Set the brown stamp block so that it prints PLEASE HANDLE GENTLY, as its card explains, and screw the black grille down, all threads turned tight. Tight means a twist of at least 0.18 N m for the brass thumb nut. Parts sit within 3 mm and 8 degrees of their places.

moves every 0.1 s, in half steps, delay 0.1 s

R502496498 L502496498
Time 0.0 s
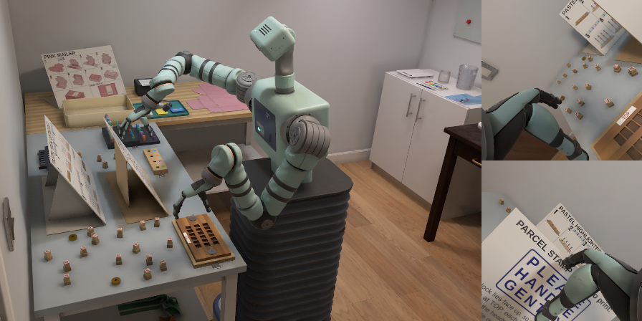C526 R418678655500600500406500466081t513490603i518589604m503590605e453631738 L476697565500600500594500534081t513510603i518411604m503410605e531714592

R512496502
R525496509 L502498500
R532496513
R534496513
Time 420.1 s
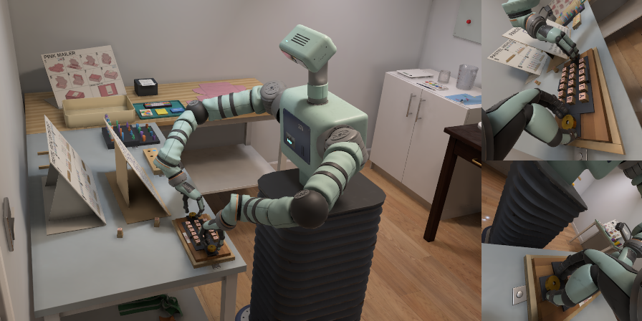C526 R472728613500600500592500460030t512517605i520560605m505560605e470665687 L492728568501600500591499458030t513482604i520439606m506439606e552654503

R502496501502398501500 L499496502499396502500
R502496501504398501500 L503496503497396501500
R502496501501410503500 L503498503497410501500e453550552
R502496501501450503500 L503498503497450501500
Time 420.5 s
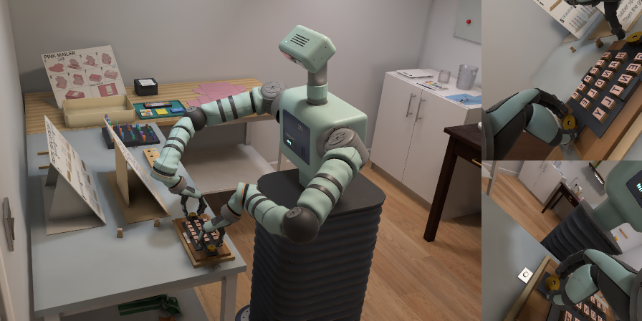C526 R472728613501600500593499536030t512517605i520560605m505560605e469664669 L491728567500600502594499534030t513482604i520439606m506439606e547669509

R502498501502484501500
R501498503
hold
hold
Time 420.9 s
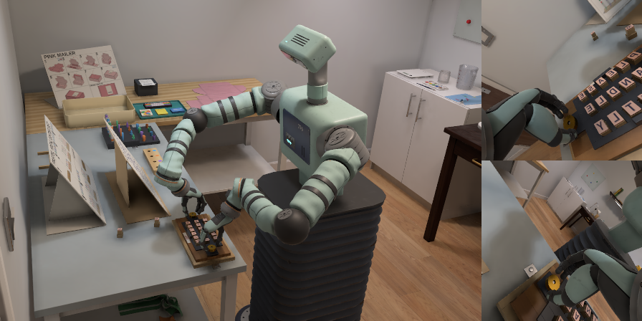C526 R472728613501600500583499556030t512517605i520560605m505560605e470663664 L491728567499600501584500554030t513482604i520439606m506439606e544671513

R502504501t501504499i500499500m500499500 L501504503498500499500t499499500i500503500m500502500
R502510501t501507499i500495500m500495500 L501510503t499495500i500507500m500506500
R502508501499500502500 L502508501
Rt500504500i500495500m500495500 Lt500495500i500507500m500506500
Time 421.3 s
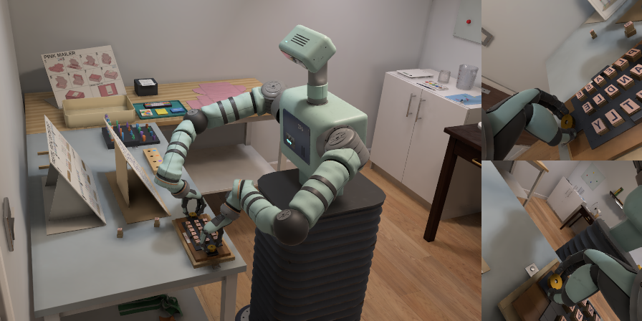C526 R472730613500600500583500556023t513522604i520558605m505557605e470664664 L491730567500600500584500554023t512479604i520444606m506443606e543672514

R501498503t500499500i500499500m501500500 Lt500499499i500502499m500501499
R501498503500508500500t500505499i499497499m500498499 L502498501501506498500t501493498i499505498m500503498
R502498501500544500500t501511497i499494498m500495498 L502500501501542498500t501487496i498507497m499506497
R502498501500582500500t502516495i499492497m499493497 L502498501500582500500t501484495i498509497m499508497
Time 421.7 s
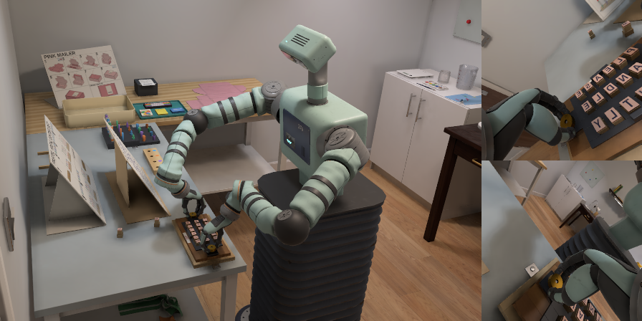C526 R472730613500600500587500550021t512523604i520556605m505556605e470664665 L491730567501600500587499548020t513478604i520446605m506445605e544672514

R501498503500598500500i499492498 L504496501500600500500e538438453
R501498503500602500500i499492498m500494498 L504496501500604500500
R501498503497604501500e502506587 L504498501502604501500
R503496503497598501500 L504498501503600499500
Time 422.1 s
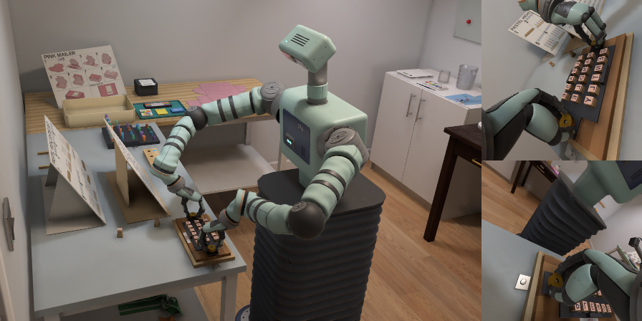C526 R472730613499600501598501478018t512524604i520556605m505554604e470667679 L491730568501600499597499477018t513477604i520446605m505446605e551661505

R503496503498572499500 L502496501502574501500
R502496501498546499500 L498496499502544501500e470444511
R503498499498532499500t503512497i498493498m500496499 L500496500503532499500
R502498501498530499500t503510497m500497499 L502496501501530498500
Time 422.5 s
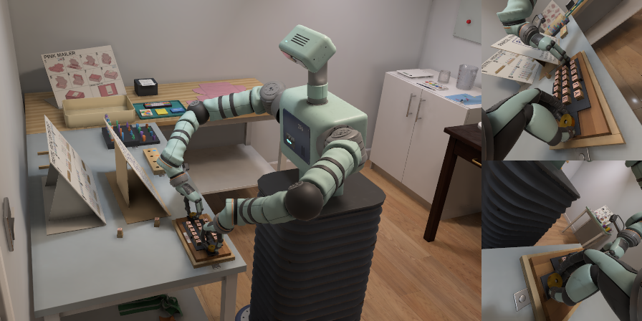C526 R472730613499600501576501435018t512524604i521556605m505554604e471666693 L491730567500600500575499434018t513477604i520446605m505446605e548647504

R502496501498530499500t502510498i499494499 L503498503501532498500
R502496501500530500500t502511497 L500498500499530502500e456448534
R502498501500536500500m500498499 L496498499497532501500e501518498
R502498501499554502500 L502498501498554499500
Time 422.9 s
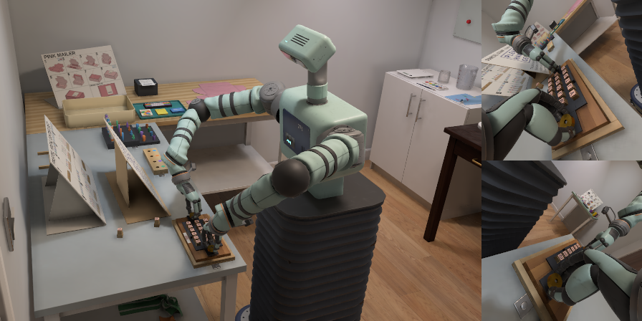C526 R472730613500600500559500419019t513524604i520556605m505554605e472666698 L491730567500600499558499418018t514477604i520446605m505447604e539635510

R503498499499570502500i498493498m500496499 L504496501501574498500t498485496m501504499
R504500501500582500500t502513496i498492497 L504496501503584499500
R504498501500590500500t503515495m500495498 L502496501503592499500
R504498500500596500500i499492498 L501496503502598501500
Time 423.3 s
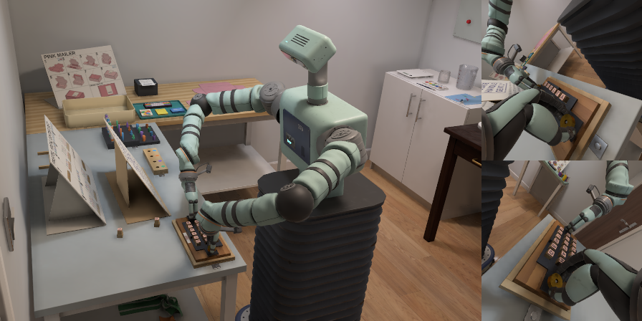C526 R472730614500600501507501400018t512524604i520555605m505554605e473663705 L491730567500600499505499400019t513477604i520446605m506446605e543650507

R504498500497600501500 L501496503500602500500
R503498499497604501500m500496499 L502496501500604500500e436512563
R503498497499604502500 L502496501500604500500
R503496497501604503500 L501496503498602499500
